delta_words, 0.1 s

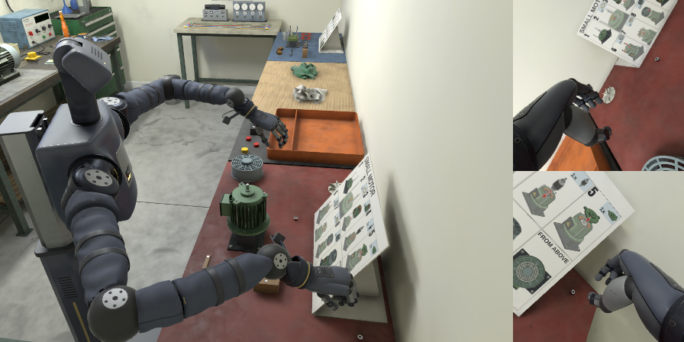R 192 742 598, 35 93 -6, 93 -34 13, 13, tips 15 27 124, 15 66 125, 6 44 74, -10 40 66, -22 39 60. L 59 699 1282, 35 93 7, -79 25 56, 46, tips 15 -16 124, 21 -77 126, 4 -78 125, -13 -78 122, -28 -80 109. Base. Camera 873, -1 54 84, 100 1 0

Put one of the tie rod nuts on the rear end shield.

R right 20 down 36 near 3 cw 1 open 1t500500500i500500500m500500500r500500499l500500500 L right 0t500501500i500500500m500500500r500499500l500500500 B500500500
